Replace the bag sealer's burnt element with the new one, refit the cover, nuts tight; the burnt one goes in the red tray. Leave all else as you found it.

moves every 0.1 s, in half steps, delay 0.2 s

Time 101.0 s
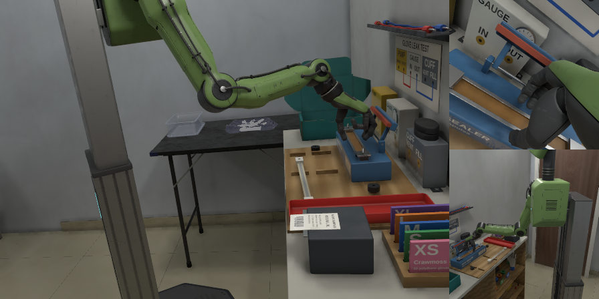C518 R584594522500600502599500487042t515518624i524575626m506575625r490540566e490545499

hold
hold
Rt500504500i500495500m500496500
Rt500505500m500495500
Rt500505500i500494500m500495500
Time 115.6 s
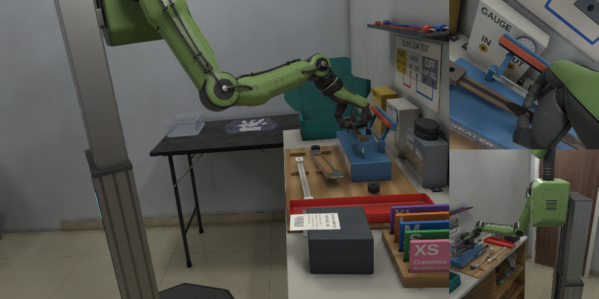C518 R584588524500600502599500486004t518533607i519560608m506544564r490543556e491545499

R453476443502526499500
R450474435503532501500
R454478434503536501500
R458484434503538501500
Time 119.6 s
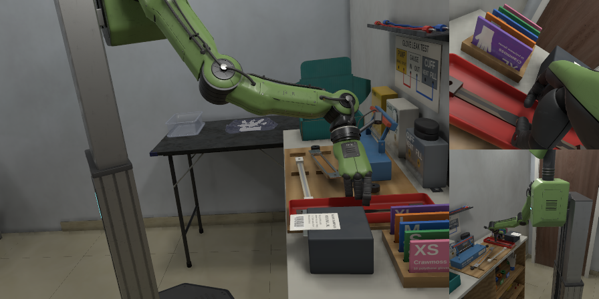C518 R563603445507600495485496401009t518530606i517564609m506545563r490543556e492533471

R476474545t500500501m500499507r500498506
R486488531m500500505r500500505
Rm500500502
Rm500501502r500500502
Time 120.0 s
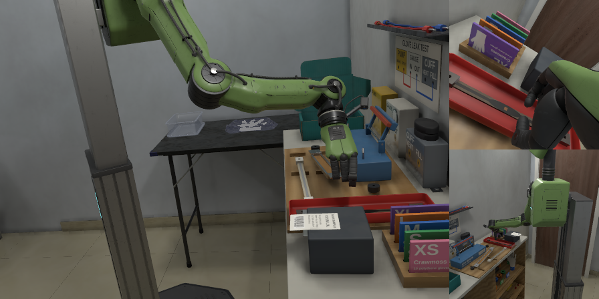C518 R559597453508600494485495401008t518531607i518564608m506543572r490540564e487535470

hold
hold
hold
Rt500499501i500501502m500500501
Rt500492509i499509511m499501512
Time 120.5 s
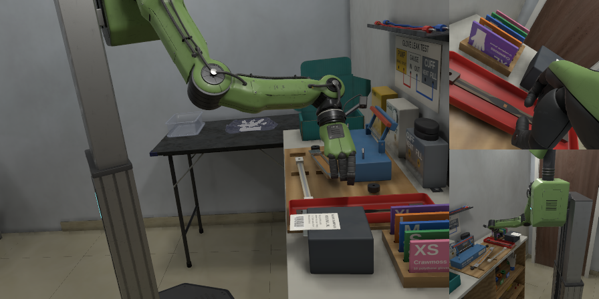C518 R559597454507600494485495401008t518531607i518564608m506544574r490540566e487535470

Rt500478517i501524517m498509532
Rt501468515i504535513m499537546
Rt500467507i506530504m500558537
Rt498479500i506516499m502550518
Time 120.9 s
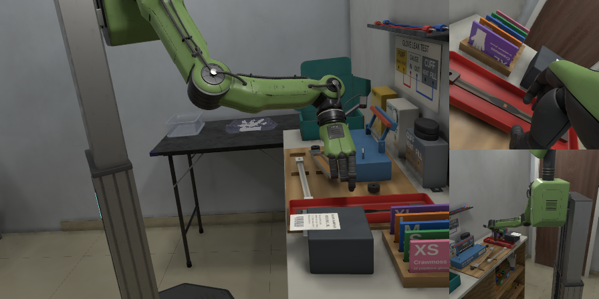C518 R559597454507600494485495401046t518510623i518589625m504554608r490540566e487535470

Rt497489498i503506499m502530503
hold
hold
hold
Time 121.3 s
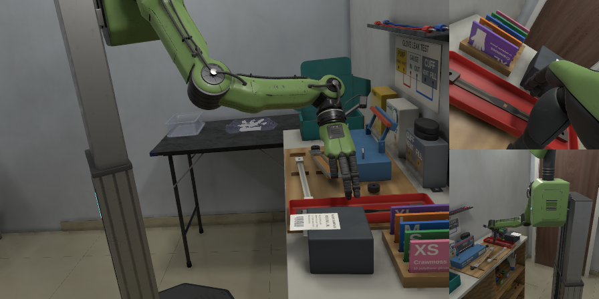C518 R559597454507600494485495401096t516488623i524606624m506605626r490540566e487535470

R493498511500492500500t500514501i500492501m500492499
R488494524501486502500t500517501i500488501m500488499
R482494532503478501500t500516501i500487501m500489500
R484494536503472501500t500513500i500489500m500487500
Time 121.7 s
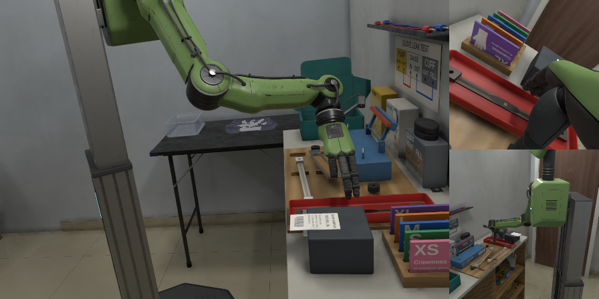C518 R557596457507600495491496400079t515502624i523596626m506597625r490540566e485535469

R482494537503466501500t500514500i500489500m500487500
R482494537503464501500t500514500i500490500m500488500
R484496536503464501500t500512500i500489500m500488500
R485498535503464501500t500508500i500488500m500488500
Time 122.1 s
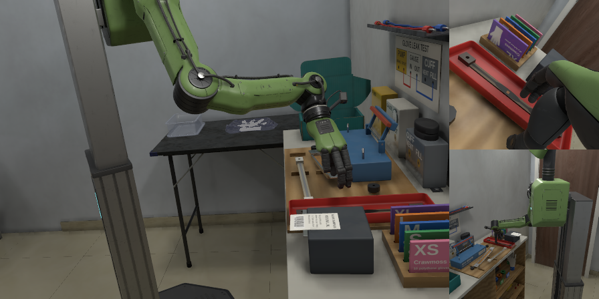C518 R553595464507600499515498401049t515518624i523582626m506582625r490540566e477535466

R485498533503462501500t500501500i500489500m500489500
R484498532503462501500t500501500i500494500m500495500
R486496531501462502500t500503499i500497499
R486498531501462502500t501519496i499491498m500493498r500500498
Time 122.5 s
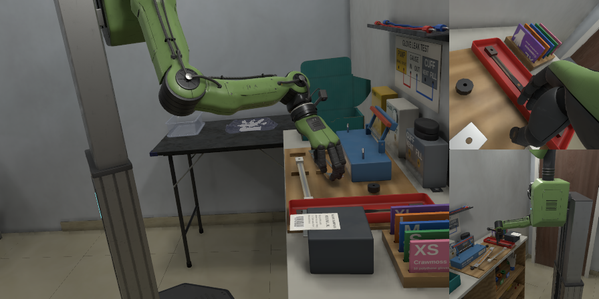C518 R551594470506600502538499407034t515522624i523571626m506571625r490540566e471534462

R487498533502464499500t500502500i500497500m500498500r499500500
R484500532502464499500t501512497i500492499m500492498r500500498
R484500532500462500500t499491502i501504501m500503501r500500501
R484502532501462502500
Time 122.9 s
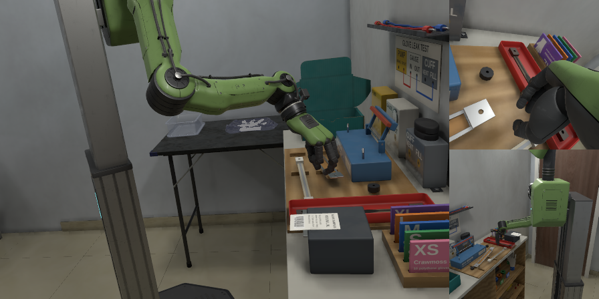C518 R548594476505600504561500421019t516531623i523565625m506566624r490540565e465533458

R485504533500462500500t499491502
R485508533500464500500
R485512533500464500500
R484514536500464500500
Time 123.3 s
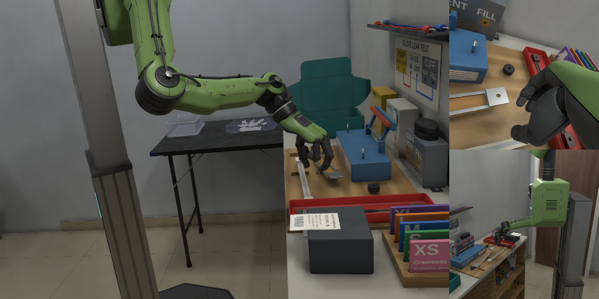C518 R545594482504600505580500440029t515525624i524569625m506569625r490540566e461531456

R483518534500466500500
R486518531500470500500
R486520526500476500500
R488518524500480500500
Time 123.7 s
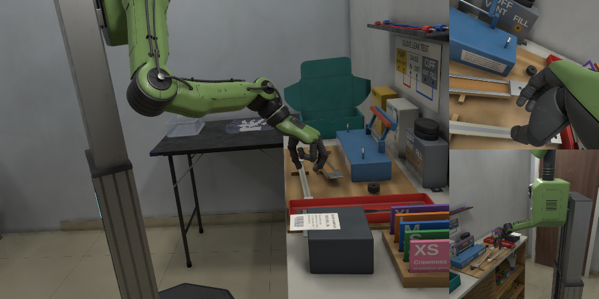C518 R542598489502600505592500460030t515524624i524569625m506569625r490540566e456532457

R490514519500486500500
R493510515502490499500
R495506510502494499500
hold
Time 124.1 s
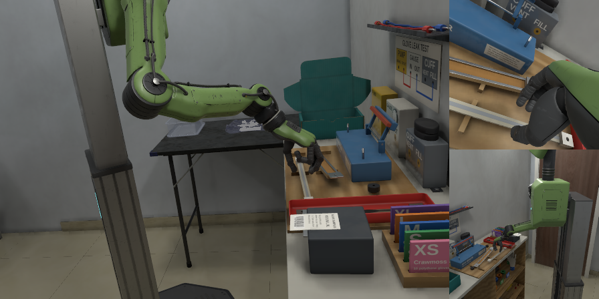C518 R540601493502600506596500471030t515524624i524569625m506569625r490540566e454534459

hold
hold
R504516499504502499500
R506532498507504497500
R506538498
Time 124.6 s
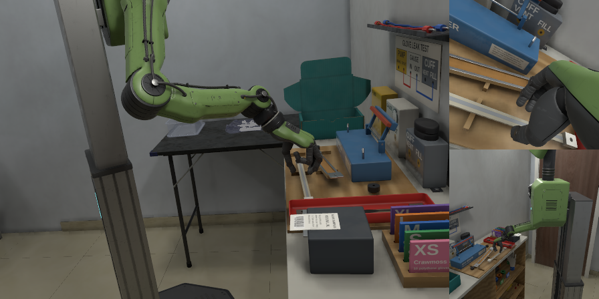C518 R539601494502600506596500472030t515524624i524569625m506569625r490540566e453534460

R502532499504500500500
R500518500
hold
R500500500500500500500
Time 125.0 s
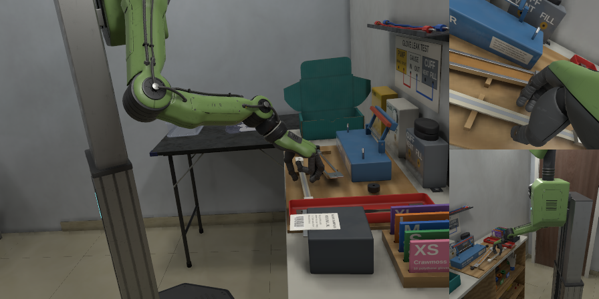C518 R540608493503599510596500471030t515524624i524569625m506569625r490540566e453536463

hold
Rt500505500i500495500m500496500
hold
Rt500505500i500494500m500495500
Rt500505500i500494500m500495500
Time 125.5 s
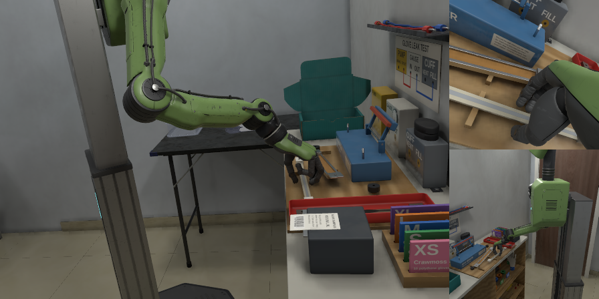C518 R540608493503599510596500471023t515528624i524565626m506567625r490540566e453537463

Ri500494500m500495500
Rt500504500i500494500m500495500
Rt500499500i500494500m500500499
Rt500501500i500497500m500499500
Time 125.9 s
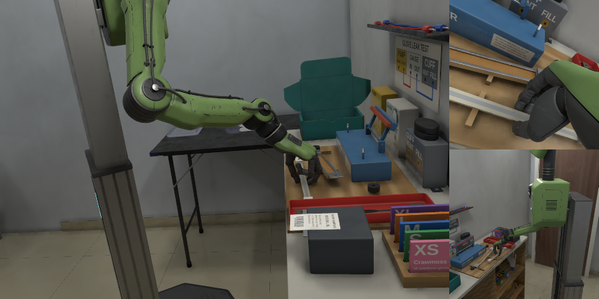C518 R540608493503599510596500471014t515531625i524558626m506562626r490540566e453537463

Rt501507498i499497499m500497499
Rt501513496i498496497m500494498r500500497
R500496500t502515495i498494497m500494497
R500482500r500500497
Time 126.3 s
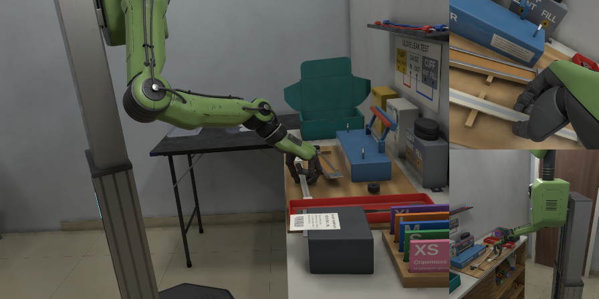C518 R540608493503599510596500471013t515532624i524557626m506561625r490540565e453537463

R503464503497500499500m499494498r500500497
R517454517497500497500i499492497
R536450533497498497500r500500497
R556452552495498498500
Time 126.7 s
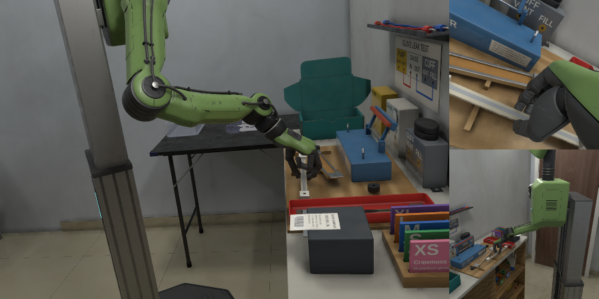C518 R541603494504600509596499471012t515533624i524558626m506561625r490540561e454535461

R571456565496496500500t501513497r500501497
R581460572496494501500
R580462570496492501500
R573464564499492503500t501513496i499493498r500501498
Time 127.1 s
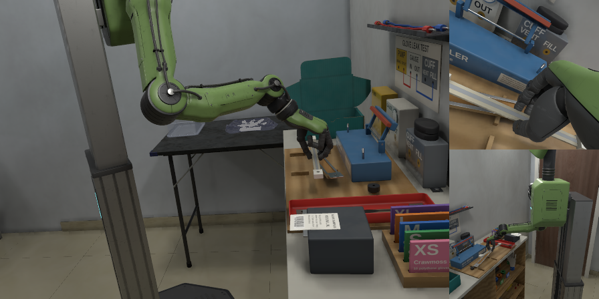C518 R557593508504600506596498474012t515532625i524558625m506560625r490541558e464543473

R567466558501494502500
R557472549501494502500
R548476542
R535482532503496501500
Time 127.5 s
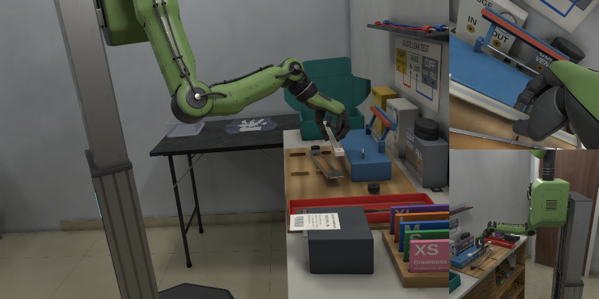C518 R569587518502600505598499478012t515533624i525558626m506560625r490542556e477547488

R526486522
R513492512
hold
hold
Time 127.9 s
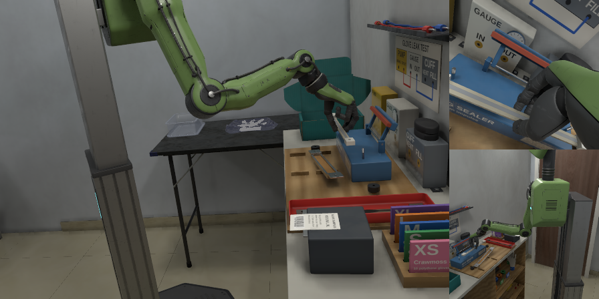C518 R575584523502600506598500480012t515533624i525558626m506560625r490542556e483547494

hold
Rt500513496r500499501
hold
Rr500499501
Rt501513496r500499501
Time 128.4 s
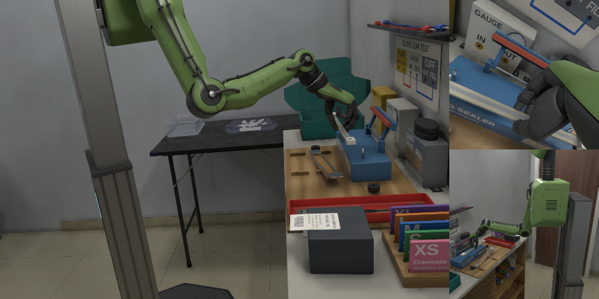C518 R575584523502600507598500480012t515533624i524558626m506561625r490541557e483547494

Rr500498501
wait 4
R515490499500502500500
R528480496501506497500
R538474494501508497500
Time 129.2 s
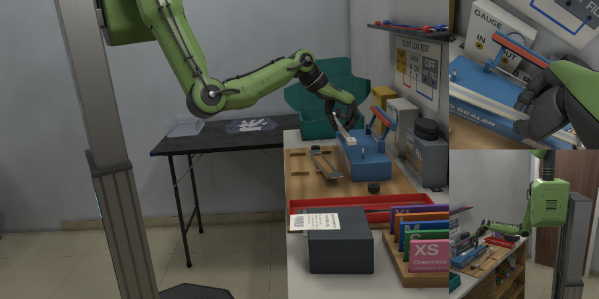C518 R575584523502600507598500479012t515533624i524558626m506561625r490539558e484546494

R537476495502508499500
R530478495502506499500
R522482496501506497500
R512490498
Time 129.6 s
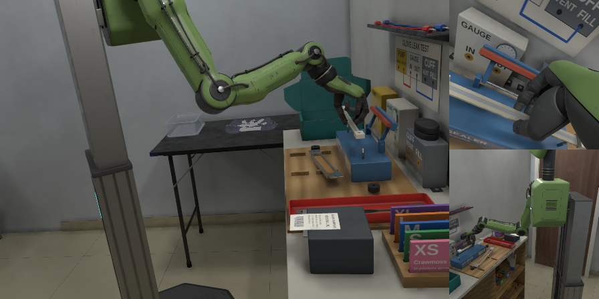C518 R583578522504600508596498473012t515533624i524558626m506561625r490539558e490544495

hold
hold
hold
R498502501500500500500
R498506501
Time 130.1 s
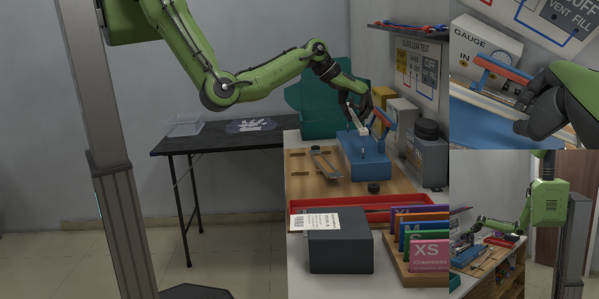C518 R584578522504600508596498472012t515533624i524558626m506561625r490539558e491544495

hold
hold
hold
R498504501
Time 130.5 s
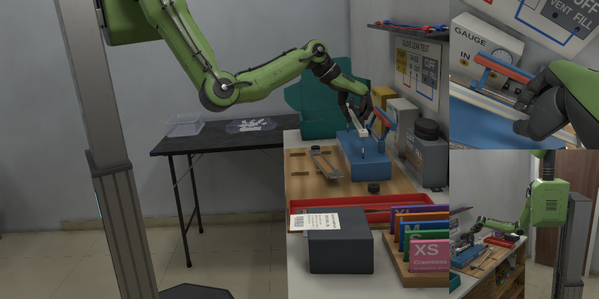C518 R584578522504600508596498473012t515533624i524558626m506561625r490539558e491544495

R498516501e500518500
R498534501e500536500
R500548500e501548502
R503550501e501546502
R501546502e501546502
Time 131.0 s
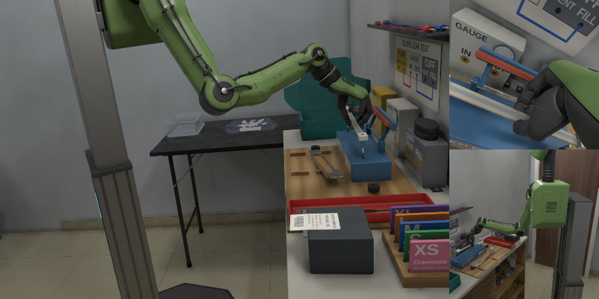C518 R584583522504600508596498473012t515533624i524558626m506561625r490539558e491550495

R499534503e502540499
R498518501
hold
hold
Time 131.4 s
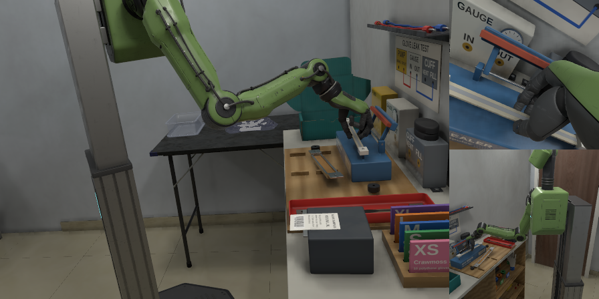C518 R584592522504600508596498473012t515533624i524558626m506561625r490539558e491558496

hold
hold
hold
R501502502
R501504502
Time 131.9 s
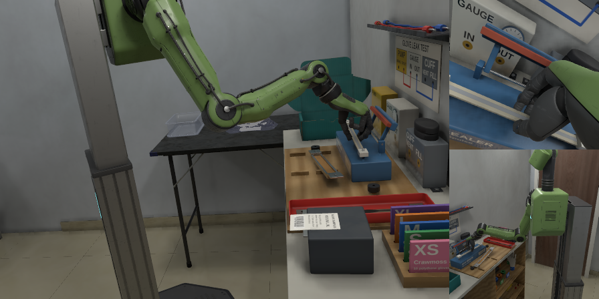C518 R584592522504600508596498473012t515533624i524558626m506561625r490539558e491557495

R500506500
R500508500502500499500
R500510500
R500510500
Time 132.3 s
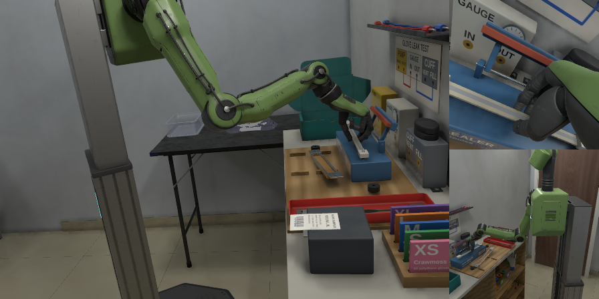C518 R584593522504600509596498473012t515533624i524558626m506561625r490539558e491557496

R500508500
hold
hold
R498500501
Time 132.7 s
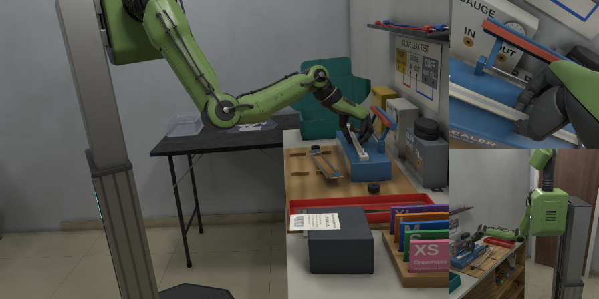C518 R584595522504599509596498473012t515533624i524558626m506561625r490539558e490558496

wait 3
Rt500507498i499496499m500497499r500499500
R500498500t500499500i500499500m500499500r500500499
Rt500499500i500502500m500502500r500501500
R500494500t500498500i500503500m500503500r500501500
R501484502t500497500i500504500m500504500
R498472501497498499500t500493500i500510500m500507500r500500502
R483470496494494500500t500488500i500515500m500512500r500500505
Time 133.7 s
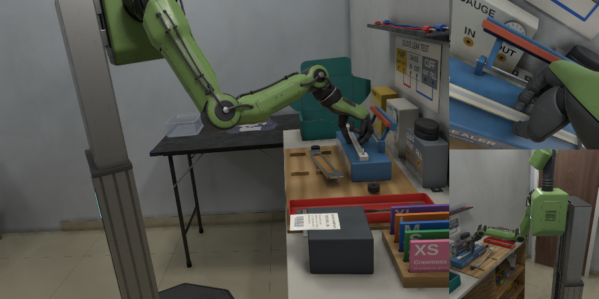C518 R584594522504600509596498473016t515530625i525560626m506563625r490540558e490558496

R463476488488490502500r500500505
R439494480484484504500i499507500r500500505
R420510474480478503500r500501504
R417522473481476505500
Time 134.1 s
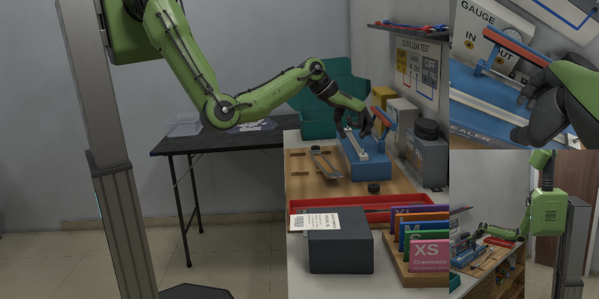C518 R579589521504600503597497477041t514519625i525575626m506575625r490539562e487558492

R427524476482478504500t501500500
R443530485487484505500
R457534488491488505500
R469530492495492504500
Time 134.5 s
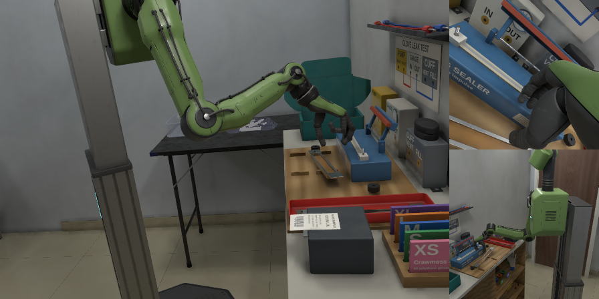C518 R564593515502600491600498493043t515518625i524576626m506576625r490540566e474559483

R479524495496494501500
R489512498
hold
R501500502500500500500
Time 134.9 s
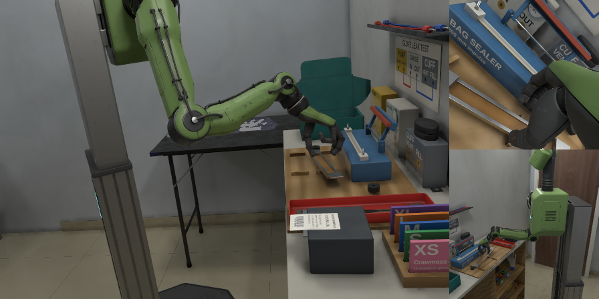C518 R558599513500599487600500499043t515518625i524576626m506576625r490540566e470559481

hold
R501504502
R506516504501500502500
R511530507501500504500
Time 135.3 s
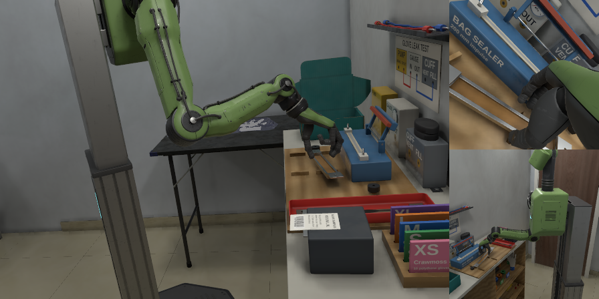C518 R558599513500599488600500500043t515518625i524576626m506576625r490540566e470559481

R510536505501498504500
R503532503
R500518500
hold
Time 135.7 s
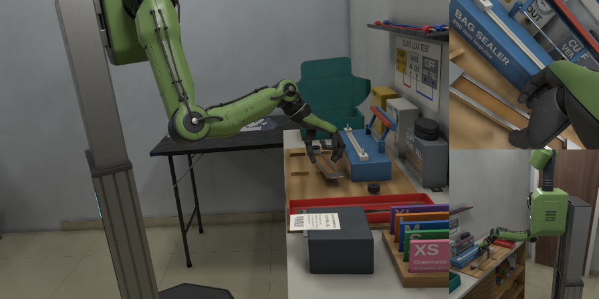C518 R559605514498599488600502500042t515518625i524576626m506575625r490540566e470560484

Rm501500500
hold
Rt500505500i500494500m500496500
Ri500493500m500495500
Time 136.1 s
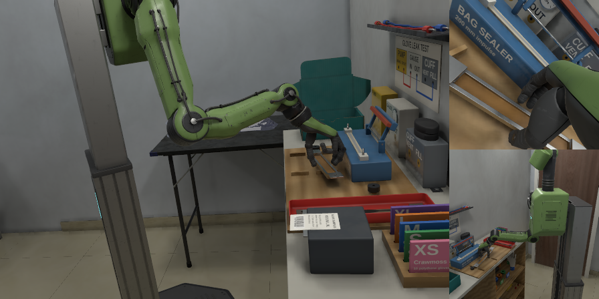C518 R559606514499599488600501501042t515518625i524576626m506575625r490540566e470560484

Rt500505500i500493500m500495500
Rt500505500i500493500m500495500
Rt499500500i500498500m500495500
Ri500499499m500494500
